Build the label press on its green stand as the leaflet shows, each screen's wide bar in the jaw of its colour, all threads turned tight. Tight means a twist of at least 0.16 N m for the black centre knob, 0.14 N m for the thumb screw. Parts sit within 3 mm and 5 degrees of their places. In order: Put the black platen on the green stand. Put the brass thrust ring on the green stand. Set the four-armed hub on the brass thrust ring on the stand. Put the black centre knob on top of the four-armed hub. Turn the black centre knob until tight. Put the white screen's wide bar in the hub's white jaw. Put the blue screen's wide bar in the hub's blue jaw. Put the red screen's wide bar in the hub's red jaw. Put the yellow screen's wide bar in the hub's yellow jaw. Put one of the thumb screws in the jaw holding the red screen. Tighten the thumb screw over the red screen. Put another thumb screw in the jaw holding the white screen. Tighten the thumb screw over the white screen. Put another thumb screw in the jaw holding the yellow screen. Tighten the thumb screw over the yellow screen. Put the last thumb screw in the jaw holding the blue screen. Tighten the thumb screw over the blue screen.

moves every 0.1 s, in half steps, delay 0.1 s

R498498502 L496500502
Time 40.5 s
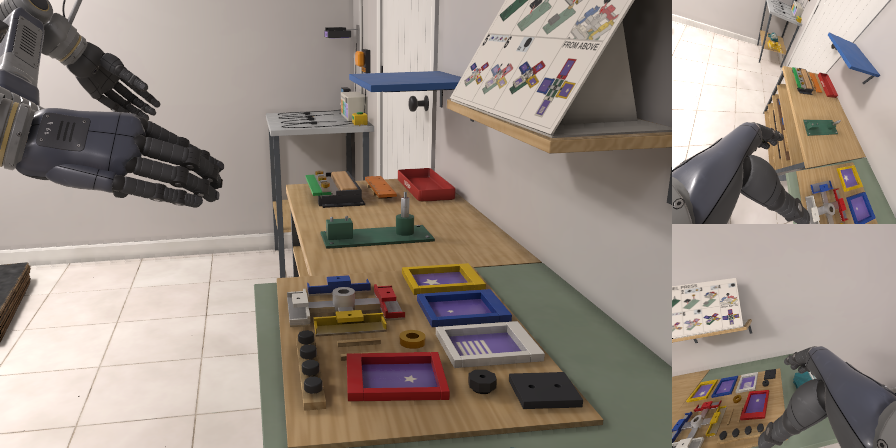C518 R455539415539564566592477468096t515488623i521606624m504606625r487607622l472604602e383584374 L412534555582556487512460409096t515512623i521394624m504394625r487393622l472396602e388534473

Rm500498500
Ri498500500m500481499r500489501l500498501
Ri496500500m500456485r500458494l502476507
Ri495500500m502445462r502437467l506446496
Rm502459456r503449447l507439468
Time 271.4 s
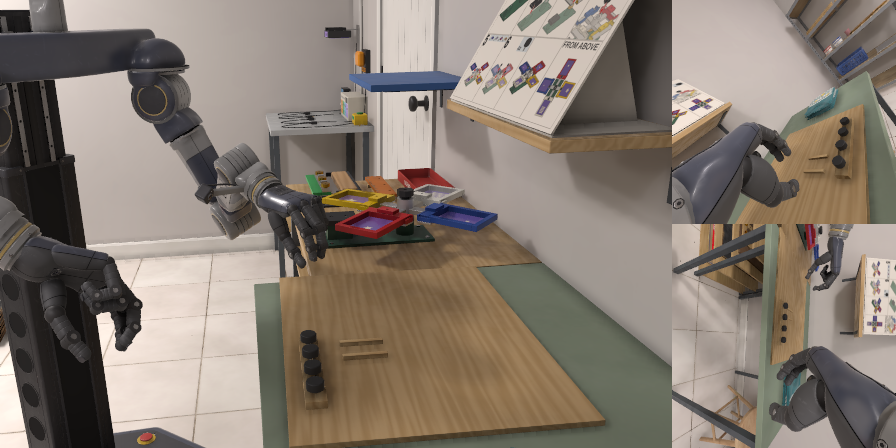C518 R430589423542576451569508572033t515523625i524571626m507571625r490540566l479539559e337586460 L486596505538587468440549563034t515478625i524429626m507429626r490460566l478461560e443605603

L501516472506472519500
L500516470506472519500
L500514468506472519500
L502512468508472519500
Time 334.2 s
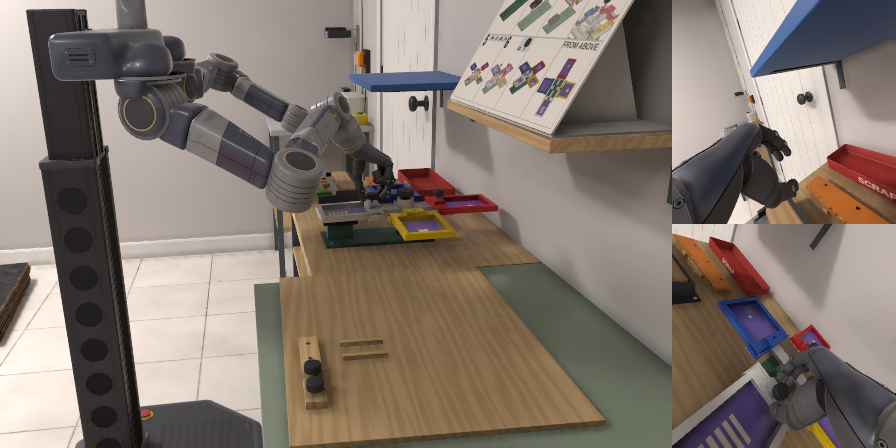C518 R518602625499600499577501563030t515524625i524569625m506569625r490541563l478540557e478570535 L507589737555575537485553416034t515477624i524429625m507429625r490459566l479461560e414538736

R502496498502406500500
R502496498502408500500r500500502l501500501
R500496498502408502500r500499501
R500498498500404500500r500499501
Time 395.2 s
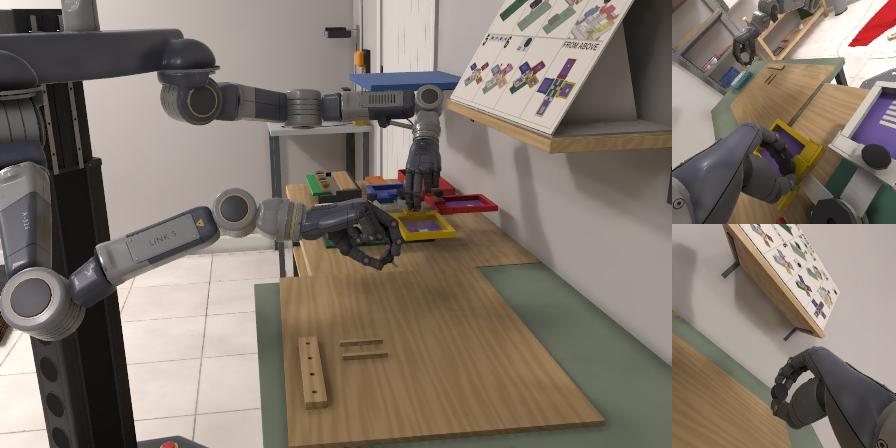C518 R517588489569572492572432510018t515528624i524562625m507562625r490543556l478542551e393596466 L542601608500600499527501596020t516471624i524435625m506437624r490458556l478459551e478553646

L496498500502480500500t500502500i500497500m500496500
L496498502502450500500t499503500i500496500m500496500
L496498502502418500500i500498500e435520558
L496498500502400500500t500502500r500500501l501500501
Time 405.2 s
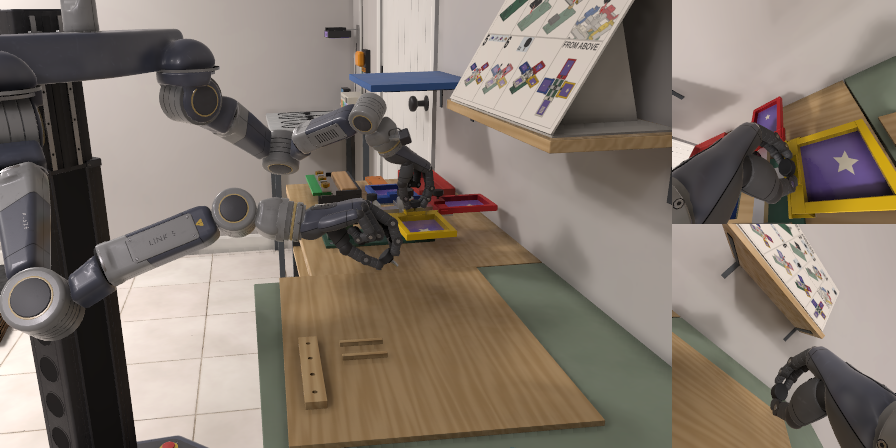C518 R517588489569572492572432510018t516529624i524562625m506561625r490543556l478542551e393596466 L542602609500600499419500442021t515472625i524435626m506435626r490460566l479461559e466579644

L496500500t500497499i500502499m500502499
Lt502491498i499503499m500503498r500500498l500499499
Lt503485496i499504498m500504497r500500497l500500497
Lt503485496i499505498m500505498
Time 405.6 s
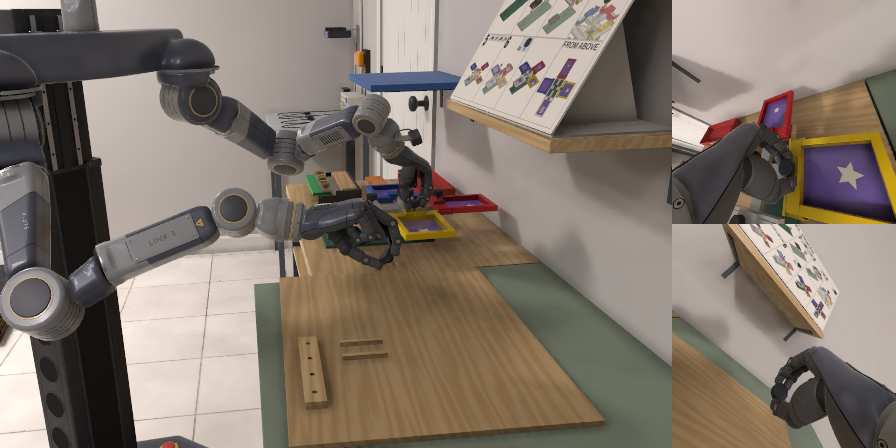C518 R516588489569572492572432510018t516528624i524562625m506561625r490543556l478542551e393596466 L542602609501600499422500438019t515471625i524437625m506437625r490460564l479461558e467579643

L498498500502508502500i499507498m500506498r500500497l501500497
L498498500500546502500r500500497
L498500500500586500500l501499498e447500547
L496500500498604500500t501487496r500500497l500500498
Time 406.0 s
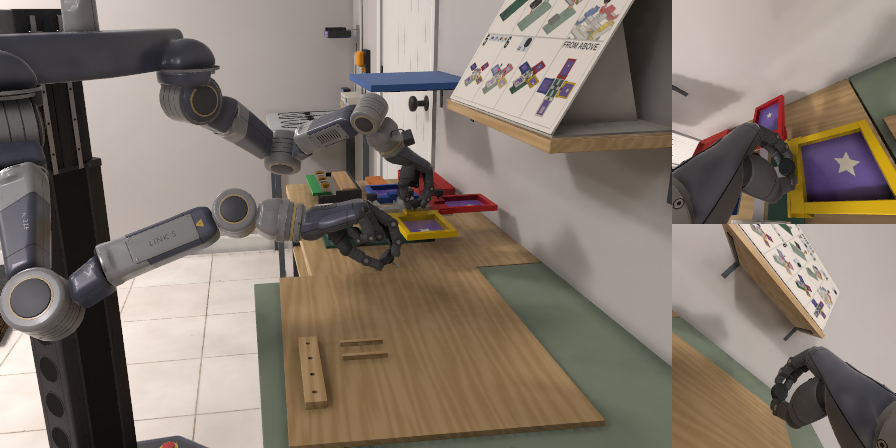C518 R517588489569572492572432510018t516529624i524562625m506561625r490543556l478542551e393596466 L542602609499600500406499466019t516470624i524436625m506437625r490460561l479461555e462579649

L496498500498608500500
L498498500498606498500r500499497l500500498e469488528
L500498500500602498500
L500498500500600498500
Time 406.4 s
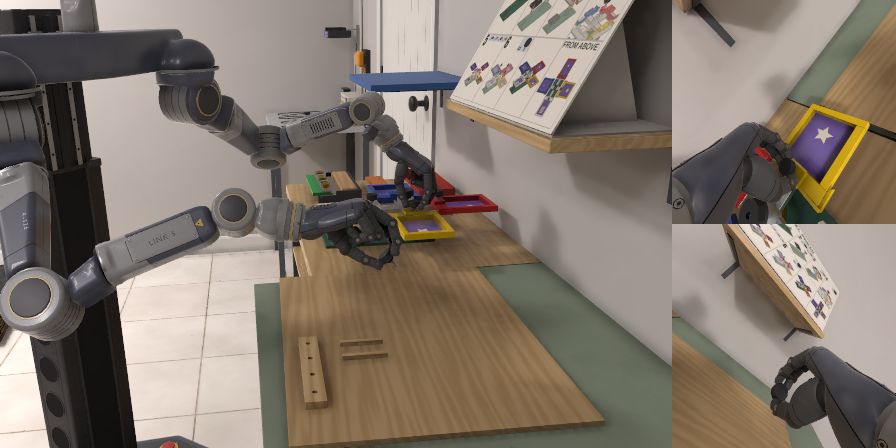C518 R516588489569572492572432510018t516529624i524562625m506561625r490543556l478542551e393596466 L542602609499600501410499543018t517470624i524436625m506437625r491459558l479460553e455577655

L498498500498602500500t499486496r499499498l500499499
L498498500498606500500
L498498500498608500500e569456473
L498498500500610500500
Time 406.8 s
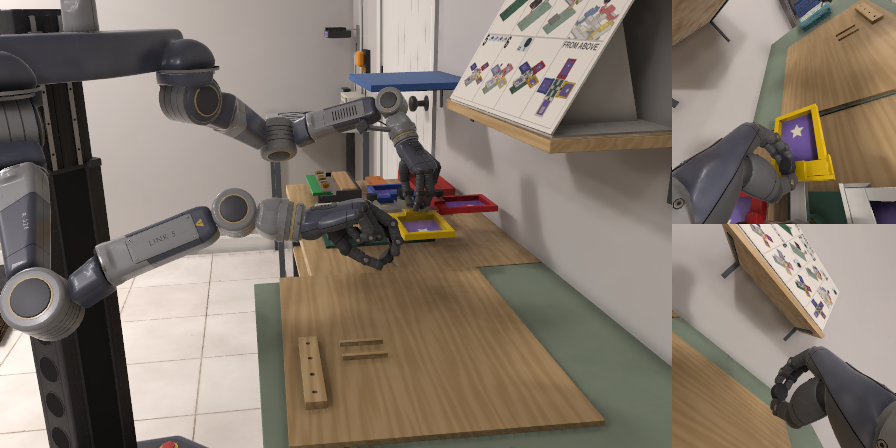C518 R517588489569572492572432510018t516529624i524562625m506561625r490543556l478542551e393596466 L542602609499600500466500594018t517470624i524436626m506437625r490458556l479459552e465570652

L498498500500608500500t499488497m500505498r500499500l500499500
L498498500500578500500t500495499i499504499m500502499
L498498500500538500500t500501500i500500499m500501500r500501500l500501500
L496498500500502500500t500502500i500498500m500499500r500501500l500501500
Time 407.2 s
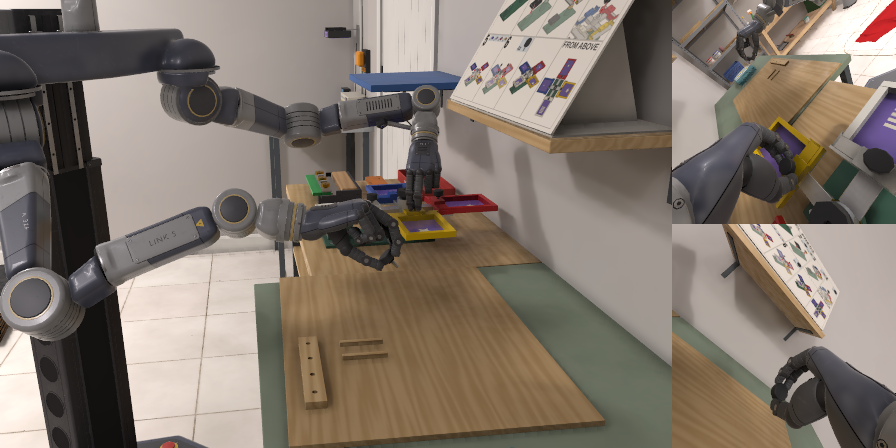C518 R517588489569572492572432510018t516529624i524562625m506561625r490543556l478542551e393596466 L542602609500600500521500598020t517471624i524435626m506436625r490458556l478459551e477562644

L496498500500478500500t500503500i500497500m500497500e484506516
L496498500502448502500t500504500i500496500m500496500
Rt500512496i498494498 L496498498502418502500m500496500
L496498498500400500500
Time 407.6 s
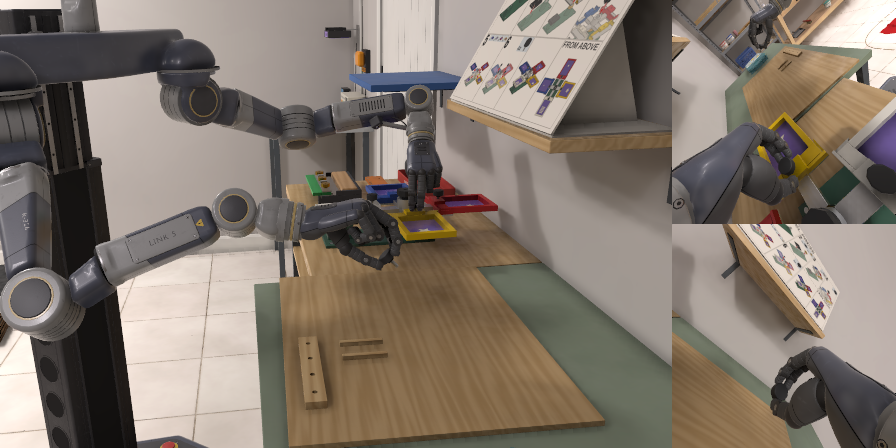C518 R517588490569572492572432510018t516529624i524562625m506561625r490543556l478542551e393596466 L542602609499600501484499599028t516475624i524431625m506432625r490459557l478460551e469567650

L496498498500396498500t499501500r500501502l501500502e426542535
L496498498500398498500r500501506l501501505
L496498497498400500500
L496498497498400500500e477538491
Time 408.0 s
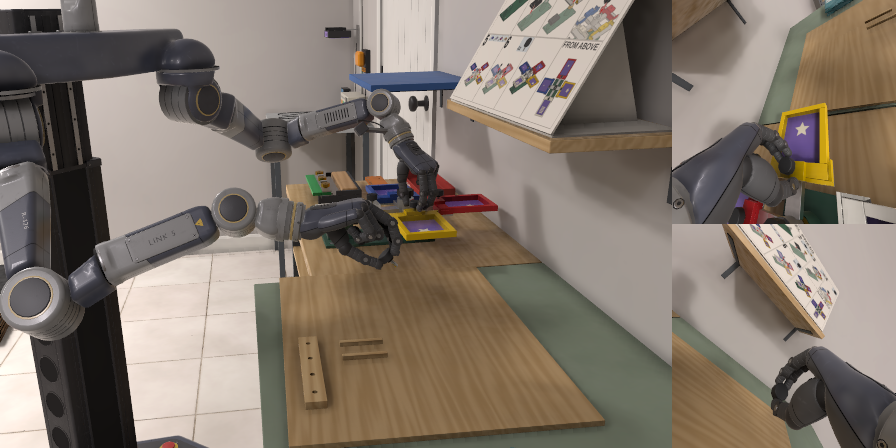C518 R516588489569572492572432510018t515529624i523563625m506562625r490543556l478542551e393596466 L542602609499600500420499560030t516476624i524430625m506431626r490460561l479461556e456575656

L498498496500398500500i499500500r500500502l500500502
L498498498500396500500r500500502
L498498498502394500500t499499500i500501500m500501500r500500504l500500503
L498498500502394502500t499495500i500505500m500506500r500500503
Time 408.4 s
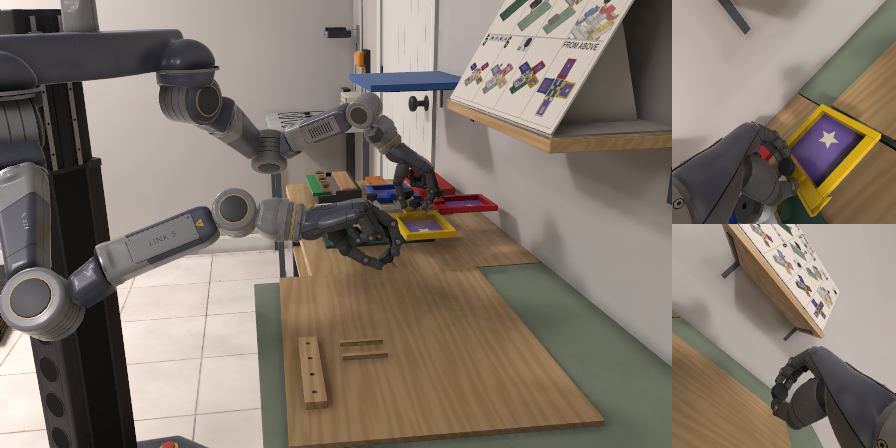C518 R517588489569572492572432510018t515529624i523563625m506562625r490543556l478542551e393596466 L542602609500600499401500488030t515475624i524431625m506431626r490460564l478461558e458581650

L498498500500396502500
L498498500502422500500t500495500i500505500m500506500e553492457
L496498498502462500500t501500500i500505500m500506500
Lt501500500i500505500m500501499
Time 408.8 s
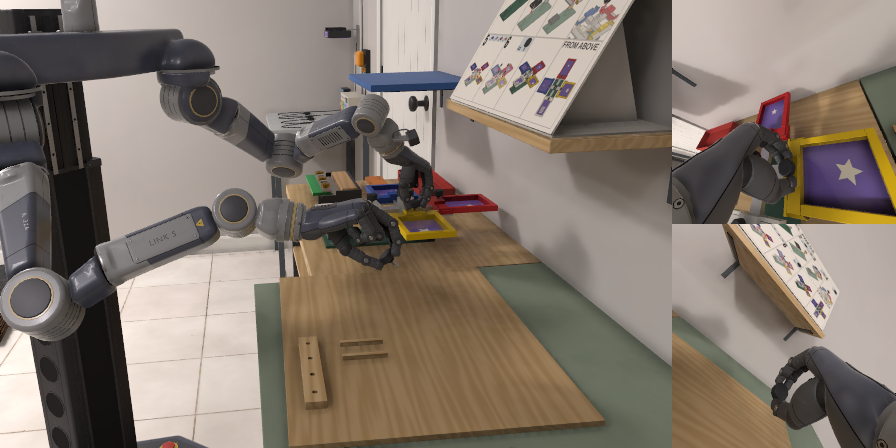C518 R517588489569572492572432510018t515529624i523563625m506562625r490543556l478542551e393596466 L542602609501600499422500438021t514472625i524436626m506436626r490460566l478461560e467580643

L496500500t501497499i500501499m500503498
Lt501490498i499501499m500504498r500500499l501500499
Lt501487497i499502499m500505499r500500497l501500497
L498498500500528502500t502482495i499506498m499507497
L498500500500572502500t502477492i499510497m499511495r500500497l501500497e456502540
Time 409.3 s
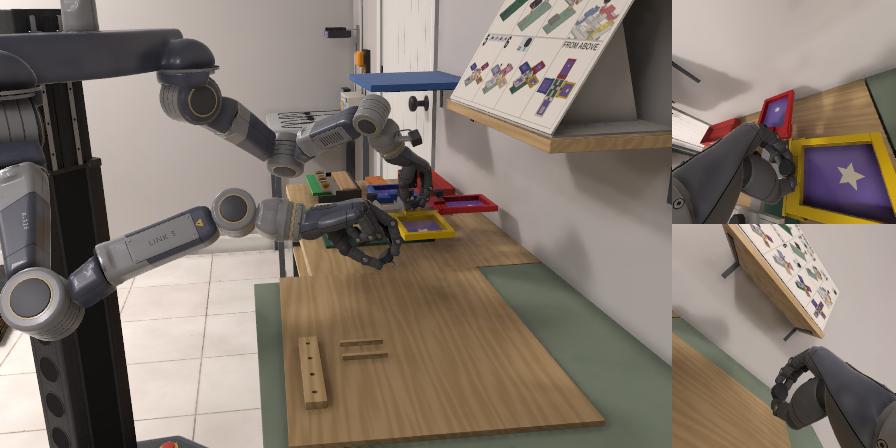C518 R516588489569572492572432510018t515529624i523563625m506562625r490543556l478542551e393596466 L542602609500600500420500440019t515471624i524437625m507437626r490460564l479461558e466580644

L498500500500600500500t502477492i498511496m499512495r500500497l501500498
L496498500500608498500t501475491i498512496r500500497l501500498e445496545
L498498498498608498500t501473490i498514496m500513495r500500497l500500498
L498498500498606500500t502470488i498515495m500514494r500500497l500500498
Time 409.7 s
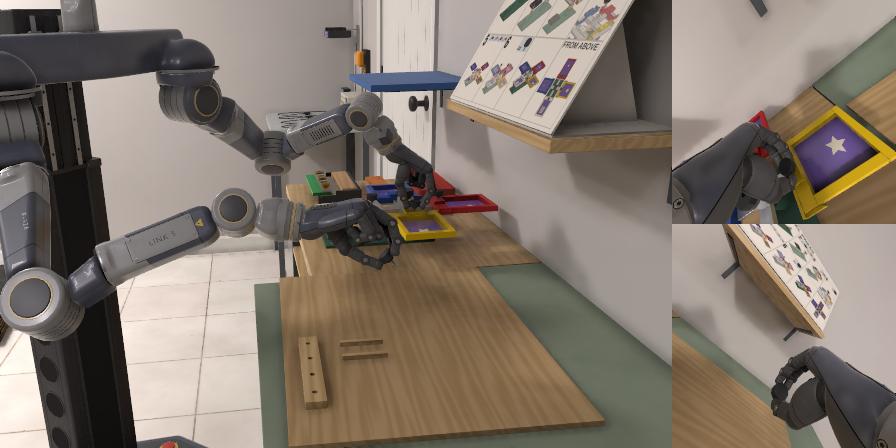C518 R516588490569572492572432510018t515529624i523563625m506562625r490543556l478542551e393596466 L542602609499600500400499508017t516470624i524437625m505438625r490460561l479461555e455579653

L498498500498604500500l500500498
L498498500500604498500r500499498l500499498
L498498500500604498500t501470488
L498498500500606500500e564456480
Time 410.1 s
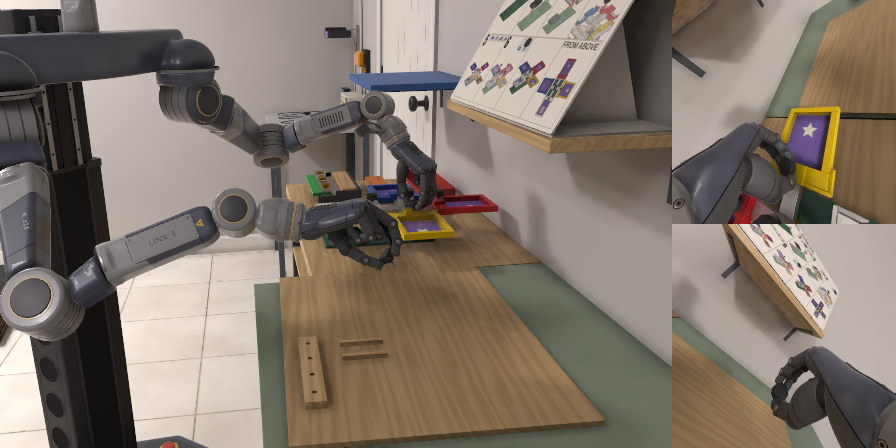C518 R517588489569572492572432510018t515529624i523563625m506562625r490543556l478542551e393596466 L542602609499600501434499576017t516470624i524437625m506439625r490460558l479460552e460574653

Rt499511497i500494498 L498498500500610500500r499499499l500499499
L498498500500610500500
L498498498500590500500t500483495i498509498m500508497r500500499
L496498498500550500500t500499500i500501500m500501500r501501501l500501501
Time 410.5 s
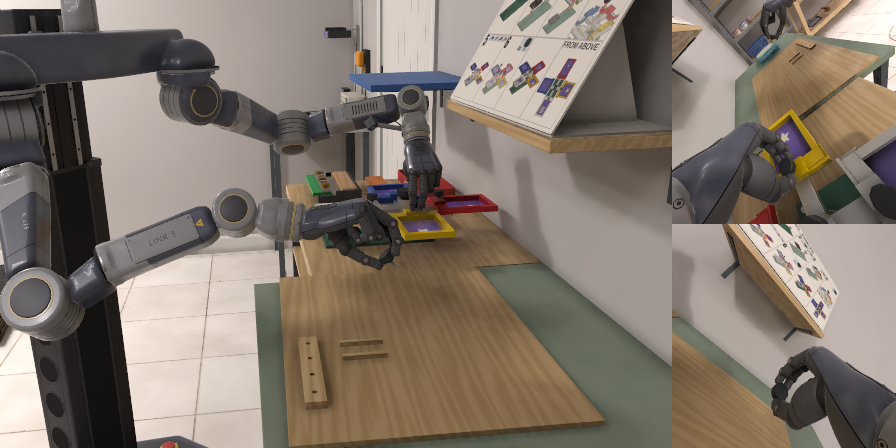C518 R517588489569572492572432510018t514529624i524562625m506562625r490543556l478542551e393596466 L542602609500600500507500600017t515470624i524437625m506438625r490459557l478459551e476564645

L496498500500510500500t500501500i500499500m500499500
L496498500500484500500t500502500i500497500m500497500e491502511
Rt502511497m499494497 L496500502502458502500t500503499i500496499m500497499
L496500502502426502500t500505500i500495500m500494500r500500501l501500501
